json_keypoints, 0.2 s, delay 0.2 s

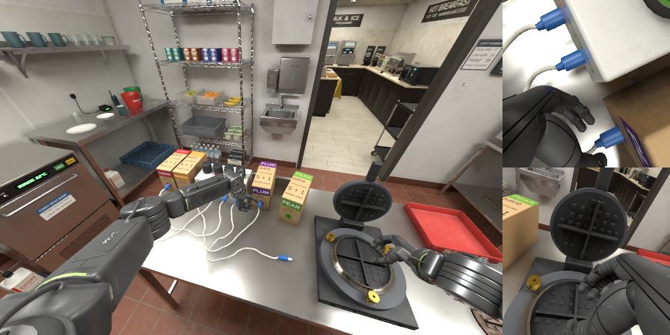R 450 -263 203, 13 37 -92, 94 -34 0, 32, tips 13 17 104, 19 62 106, 5 62 105, -8 34 55, -17 33 50. L 637 138 83, 31 -75 -58, 6 -59 80, 34, tips 13 -16 104, 20 -62 105, 5 -62 105, -8 -34 53, -18 -34 48. Base. Camera 139 20 682, 77 20 -60, 25 -97 0
{"right": {"points": [434.2, -307.2, 313.2, 425.5, -254.2, 202.7, 474.7, -271.8, 202.7], "thumb": [12.8, 16.8, 104.3], "index": [19.5, 61.7, 105.5], "middle": [4.9, 61.7, 105.0], "ring": [-8.0, 34.2, 55.2], "little": [-17.5, 33.0, 50.1]}, "left": {"points": [599.8, 228.4, 152.3, 639.2, 122.4, 104.1, 635.7, 154.2, 61.1], "thumb": [12.6, -15.8, 104.0], "index": [20.4, -62.0, 104.9], "middle": [5.3, -62.1, 104.9], "ring": [-8.4, -34.2, 53.3], "little": [-18.0, -33.6, 48.3]}, "base": [0.0, 0.0, 0.000]}

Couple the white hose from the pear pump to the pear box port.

{"right": {"points": [434.0, -306.4, 313.6, 425.3, -253.5, 203.1, 474.6, -271.2, 203.1], "thumb": [12.1, 16.1, 103.9], "ring": [-8.1, 34.4, 55.3], "little": [-17.3, 33.0, 50.3]}, "left": {"points": [569.4, 223.3, 186.0, 592.0, 116.0, 130.5, 600.4, 150.9, 91.6], "thumb": [12.6, -16.8, 104.9], "index": [20.2, -62.4, 104.7], "middle": [5.2, -61.8, 104.9], "ring": [-8.4, -34.0, 55.5], "little": [-18.0, -33.6, 49.3]}}
